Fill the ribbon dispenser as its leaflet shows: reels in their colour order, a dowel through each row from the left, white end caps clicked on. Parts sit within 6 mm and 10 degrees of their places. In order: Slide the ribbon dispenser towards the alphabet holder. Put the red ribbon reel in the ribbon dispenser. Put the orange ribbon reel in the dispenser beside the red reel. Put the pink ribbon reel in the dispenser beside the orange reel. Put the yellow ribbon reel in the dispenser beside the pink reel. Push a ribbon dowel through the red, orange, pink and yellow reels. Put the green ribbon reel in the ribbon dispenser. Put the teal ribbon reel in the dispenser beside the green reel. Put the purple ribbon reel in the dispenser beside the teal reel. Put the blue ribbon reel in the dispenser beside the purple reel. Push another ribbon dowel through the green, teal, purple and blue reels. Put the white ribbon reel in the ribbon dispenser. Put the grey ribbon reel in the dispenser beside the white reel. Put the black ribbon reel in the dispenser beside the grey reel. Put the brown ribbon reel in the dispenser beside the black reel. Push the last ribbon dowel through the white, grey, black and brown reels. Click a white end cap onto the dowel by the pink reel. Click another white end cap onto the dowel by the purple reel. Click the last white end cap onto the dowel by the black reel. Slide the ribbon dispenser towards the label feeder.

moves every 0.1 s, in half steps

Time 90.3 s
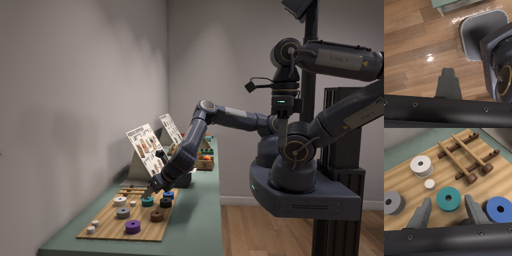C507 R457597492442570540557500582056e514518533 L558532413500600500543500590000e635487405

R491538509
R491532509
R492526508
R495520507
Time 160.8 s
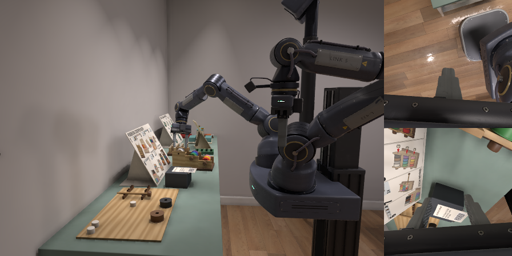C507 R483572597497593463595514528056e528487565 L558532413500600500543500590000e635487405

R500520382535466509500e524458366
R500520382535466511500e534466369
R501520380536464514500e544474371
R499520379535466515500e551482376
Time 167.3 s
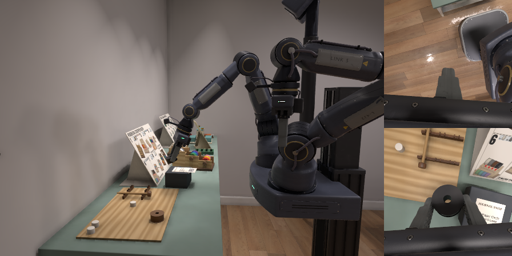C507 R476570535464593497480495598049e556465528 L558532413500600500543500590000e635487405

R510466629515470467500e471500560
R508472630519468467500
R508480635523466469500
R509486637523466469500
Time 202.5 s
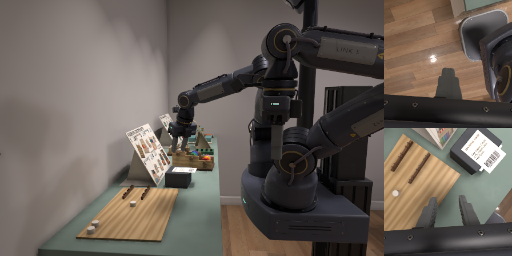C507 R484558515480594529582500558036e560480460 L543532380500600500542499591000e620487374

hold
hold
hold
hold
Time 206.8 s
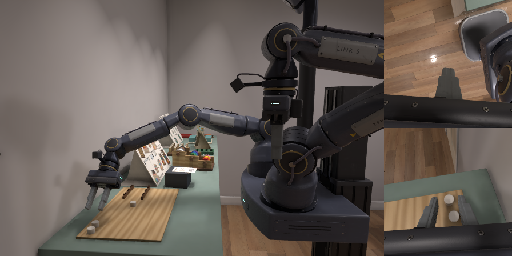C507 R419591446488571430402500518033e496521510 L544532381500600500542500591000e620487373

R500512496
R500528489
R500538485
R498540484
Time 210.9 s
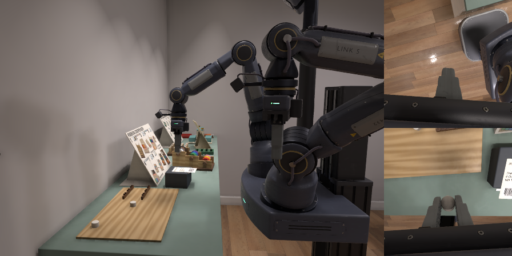C507 R484558514497599488509512599023e551457512 L544532381500600500542500591000e620487373

hold
hold
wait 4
R499500502
hold
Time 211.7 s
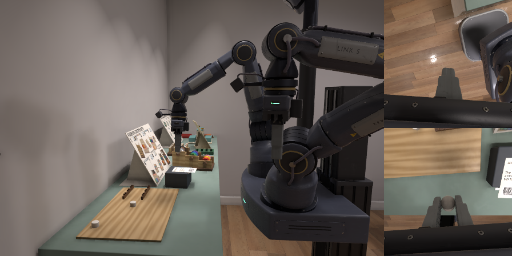C507 R484558514497599488509512599023e551457512 L544532381500600500542500591000e620487373

R502500501
hold
B500498500
B500489500
B500474500
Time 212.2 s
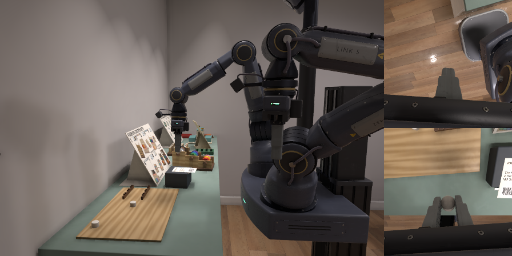C507 R484558515497599488509512599023e551457513 L544532381500600500542500591000e621487375

B501460500
R502500510498500499500 B501451499
B501447499
B501449500
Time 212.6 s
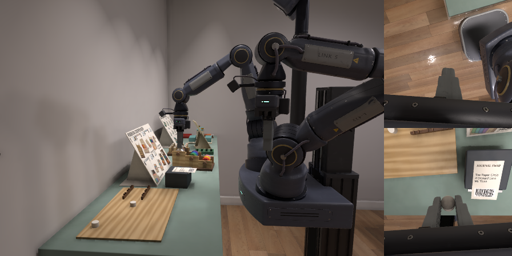C507 R486558534498599488509512599023e552457534 L545532401500600500542500591000e622487395

B501454500
B500467500
B500482500
hold
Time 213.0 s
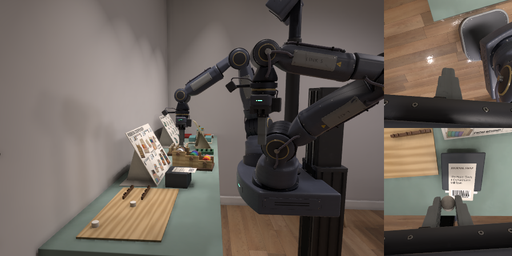C507 R487558552498599487509513599023e553457548 L546532419500600500542500591000e623487410

hold
hold
hold
hold
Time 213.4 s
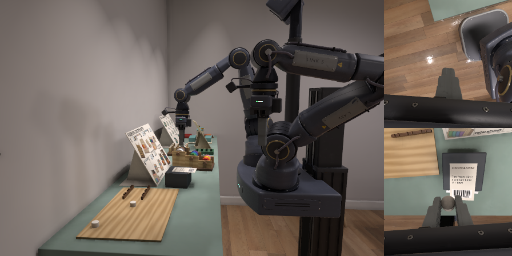C507 R487558551498599488509512599023e553457548 L546532418500600500542500591000e623487410

hold
hold
R506502516499506497500 L498506519500504500500
R513504534501514494500 L495512541497508501500
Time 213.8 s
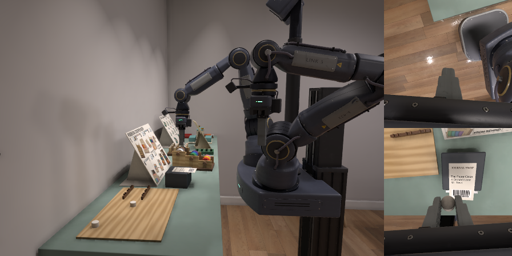C507 R487558552498599488511512599023e553457549 L546533419500600500543500590000e622486410

R522508558499526487500 L492520568497514503500
R531510579499536482500 L485530592497520503500
R538512602496544479500 L482536610497524503500
R542514613495548476500e462514531 L482538619497524503500e430454491
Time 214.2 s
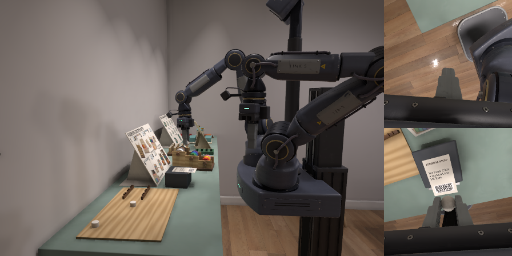C507 R494560568507599486536511593023e549458553 L543539437498600497555504583000e616482409

R547516621492552474500e451522537 L481542627497526503500e407442498
R545518621491552476500e447528546 L480542624497526503500e391432515
R546518619488552477500e444534558 L481540623498526505500e378428538
R545516616485550480500e443540569 L480540624498528505500
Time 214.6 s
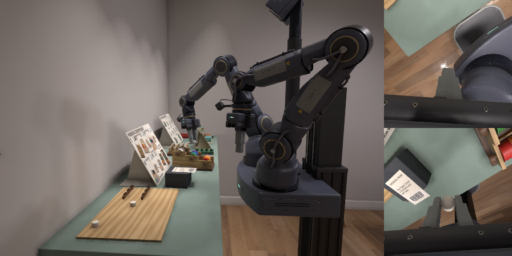C507 R504564594517595473571507570023e538464564 L539548464495600493570509571000e592467413

R546514619484550482500e446550583 L479540626498528504500
R545516616483550484500e453558591 L480540624500526504500
R545516612480550485500e462568601 L480540624499526506500
R546516614480550487500e474578613 L481542627499528506500
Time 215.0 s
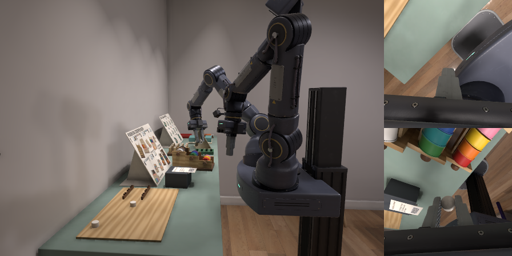C507 R513568620515587454593504538023e528477584 L534557491490599492582513555000e563456434

R547516617478550490500e490586622 L480542629499528506500
R546516612477550492500e508592624 L480540624499526506500
R544524607476548494500e532594626 L480540624499526506500
R537538593479542497500e560586621 L479540622501526507500
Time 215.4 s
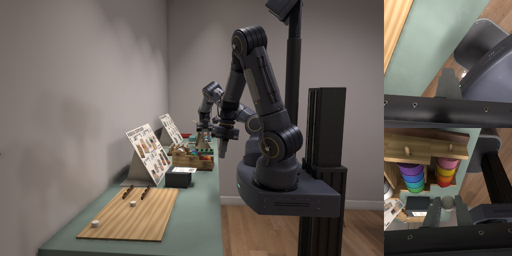C507 R523572645500577436600501501023e530496610 L530566519485598492591517537000e544457464

R528558569485534500500e561578595 L478540624501526507500
R515576544490524502500 L478540624499528506500
R501586518496512500500 L475542625499528506500
R496586500500504500500 L475542625501526507500
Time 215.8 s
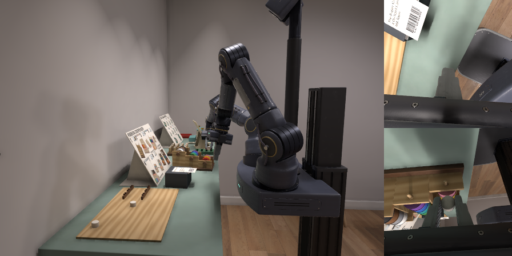C507 R526588656488570430598500483023e539513626 L526575546479598495596521518000e537467489

R496568494 L475540625501526507500
R498546495 L478540624501528507500
R499522497 L480540620503526508500
R502506496 L479540616503524508500
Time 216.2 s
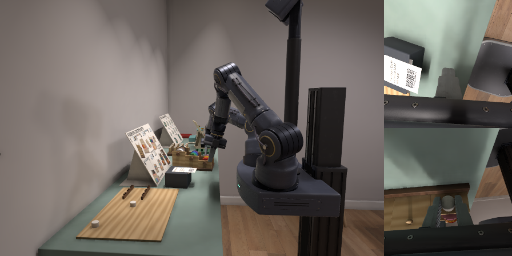C507 R525599655487571430598500482023e538520627 L522585572475597499597525499000e535482509

L479540611502522505500
L481540603502520505500
L482542595502516505500
L484540585503512503500
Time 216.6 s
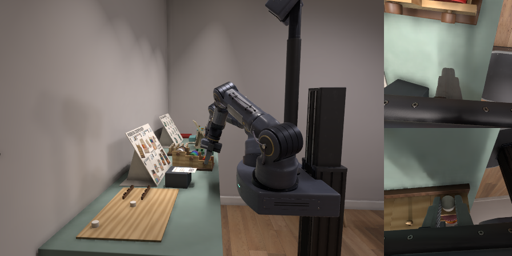C507 R525599655487571431598500482023e538519627 L518594595472596503595528485000e537501524

L487536564503506503500
L494526539
L496514518
hold
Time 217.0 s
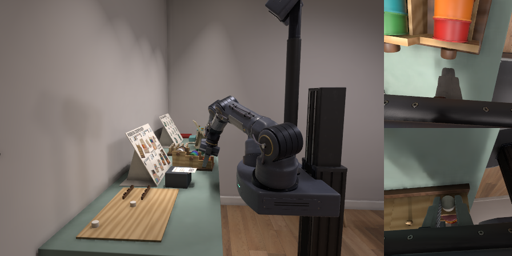C507 R526599655488571431598500482023e538519627 L516601605471596504594529483000e539514530

hold
hold
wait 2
R502496496 L502496496
R502496495
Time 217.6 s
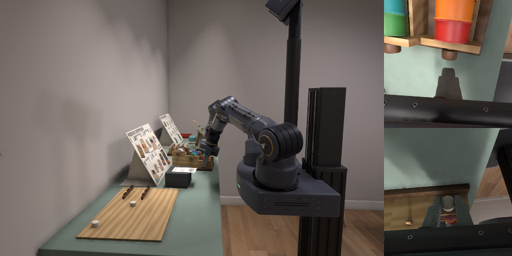C507 R525599655488571430598500482023e538519627 L516600605471596505594529483000e539513530

hold
hold
hold
R500500491 L505500504500502500500
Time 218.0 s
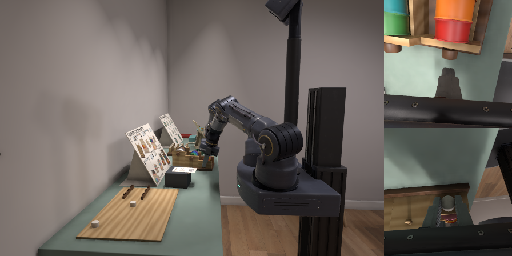C507 R526599655488571431598500482023e538519627 L516600605471596505594529483000e539513530

R501500483 L506500511
R500500480 L506500516
R499498482500502500500 L505500518
R498496484 L506500516
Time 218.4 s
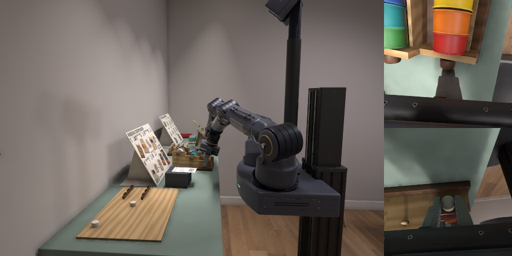C507 R525599651487571431598500481023e537516625 L517601610471596505594529482000e542518532

R499496487 L505498513
R499498487 L503498508
R500498485 L504500506
R499498482 L503498508
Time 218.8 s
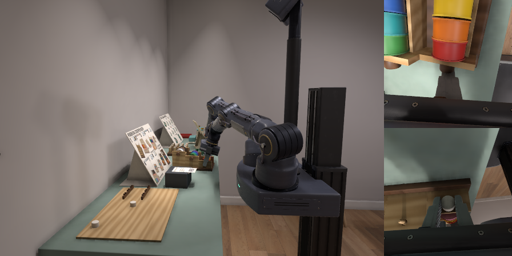C507 R525599650487572432598500481023e536514624 L517601611471596504594529482000e543521534

R496498479 L506498511
R495498476 L505498513504502500500
R496498479
R497498483 L505498509
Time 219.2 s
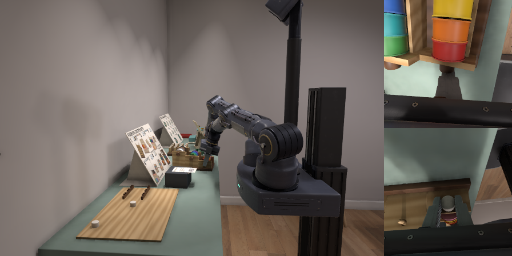C507 R525599650487573433598500481023e535513623 L517601611471596504594529482000e544522534

R499498488 L503498503
R500498496 L502498496
R502498501 L501498487
R503498508 L498498479
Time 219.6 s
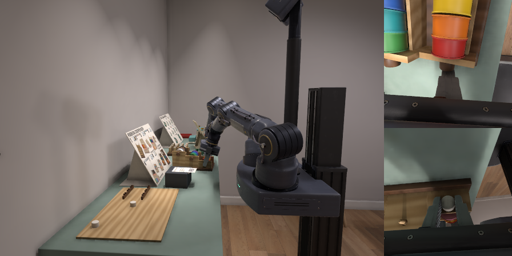C507 R525599650487571430598500482023e536515624 L517601610471596506594529482000e542519533

R504498511 L498498479
R505498509500500500500 L499498487
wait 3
R501498498500500500500
hold
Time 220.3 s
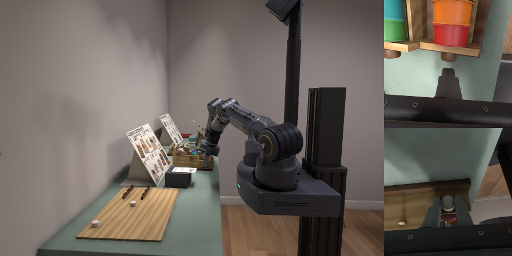C507 R525600651488570430598500482023e537516625 L517601608471596506594529482000e541516531

hold
hold
R503496499500500500511
hold
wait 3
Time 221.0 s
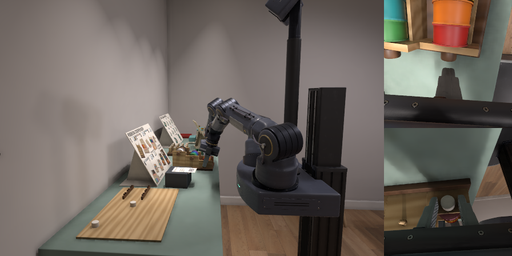C507 R525599651488570430598500482034e537516625 L517601608471596506594529482000e541516531

hold
R503494503 L504494491
R505482518502500501500 L507486475500496500500
R508460527 L512476453499492497500
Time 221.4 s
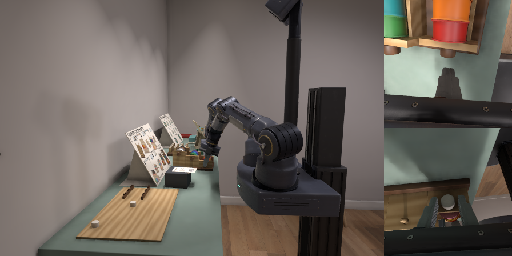C507 R525598653488570430598500482034e538517626 L517600606471596505594529483000e540513530

R511428525502498501500 L522462426500490496500
R509408504503494499500 L526450407498488495500
R496400470509488500500 L529440390499484493500
R480418436513482499500 L532436383499482493500
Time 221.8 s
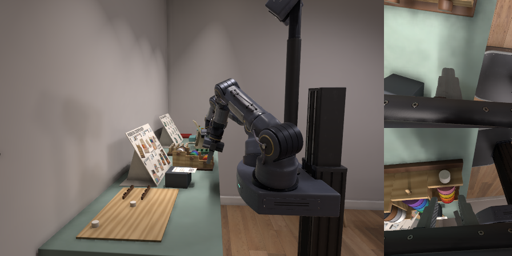C507 R526580654491573432599500487034e539505622 L522590587475597503596526492000e537492518

R464452409518474499500e461406410 L533436381499484493500
R453486398522468499500 L533438386498484490500
R446500391524466500500 L534436384498484490500
R449506392523466502500 L533438386500484491500
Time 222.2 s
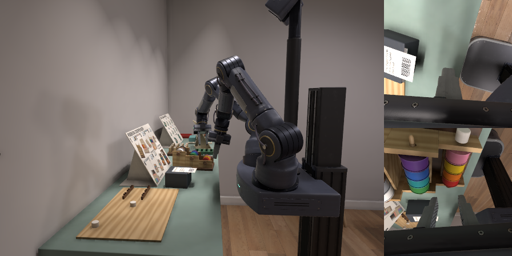C507 R516575633505583444600500509034e532485601 L529576562480598500598520504000e538472499

R448508391524466504500 L535438386500484491500
R447508389524466506500 L534436384500484491500
R449506394523468508500e499462414 L532438387500484491500
R445508392522466510500 L533436386500484491500
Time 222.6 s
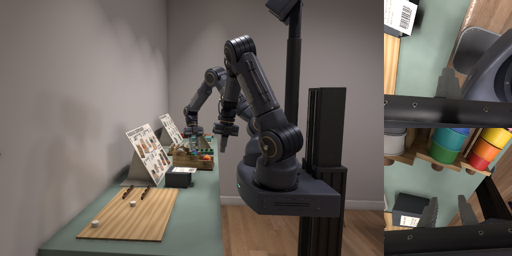C507 R503577609513592462594500534034e531474582 L535563537486599499598514516000e542460473

R447508393522468510500 L533438386500484491500
R447508389521466512500 L533436386500484491500
R447506389520466513500 L533436386501484492500
R446506391520466515500 L535438386501486492500
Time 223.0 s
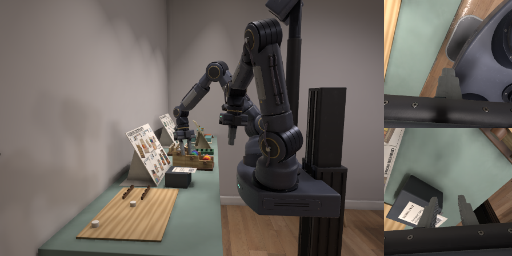C507 R491579586513597481582500557034e531469564 L542550512492600499596508527000e556455444

R446508391520466515500e498498416 L535438386501484492500
R446508391517468516500e498504416 L533440392501484492500
R444508390516466518500e501508419 L529442399501486494500
R445508388515464520500e503512420 L527450414499490493500
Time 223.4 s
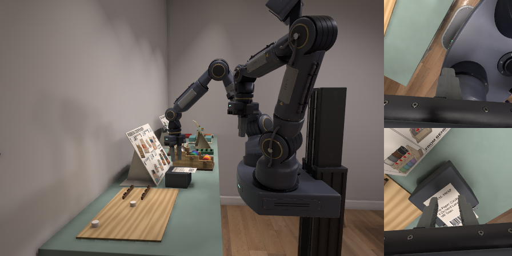C507 R478581562504600498565499576034e531470546 L548537488497600500592503538000e581462418

R446508391513466521500 L520466441499492493500
R444510390512466523500 L511478465
R445510388512466523500 L506488485
R444508385509466524500
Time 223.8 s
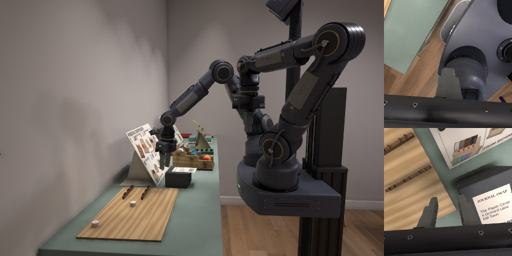C507 R465584537488599507543499590034e532474530 L550532479500600500591500542000e590467412

R442508384507464525500 L502498501500500500500
R443508387507464525500
R443508387506464527500
R443508387503464528500
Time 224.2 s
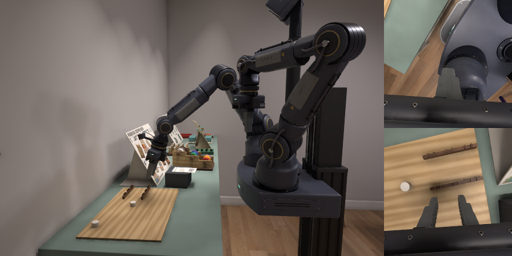C507 R452586512468594506517499599034e532481516 L550532479500600500591500542000e590467412

R443510383501462527500 L503498503
R442508384499464526500
R441508382497462527500
R441508386495464526500
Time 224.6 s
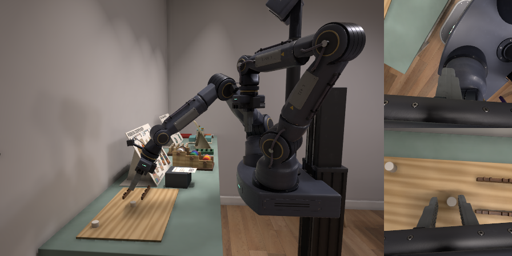C507 R439588486450586495489499599034e529492507 L550532479500600500591500542000e590467412

R440508384494462528500
R444506390492464527500
R450506406490470522500
R460504423493474516500
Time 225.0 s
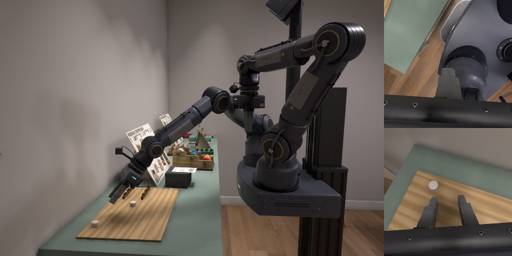C507 R426591462439575477464500593034e523505504 L550532479500600500591500542000e590467412

R472502450494482513500
R482498472494490508500
R492498492
R497498501499498502500
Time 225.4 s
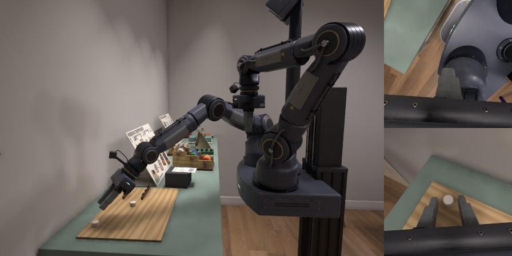C507 R422591454437571469456500590034e519511505 L550532479500600500591500542000e590467412

hold
R501496503500500500500
hold
hold
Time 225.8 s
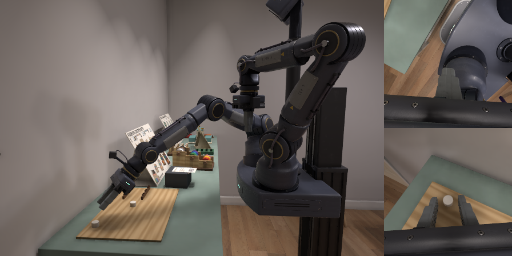C507 R422591454437571469456499590034e519511505 L550532479500600500591500542000e590467412

hold
hold
R503498503 L503500503
R502498505 L502500505
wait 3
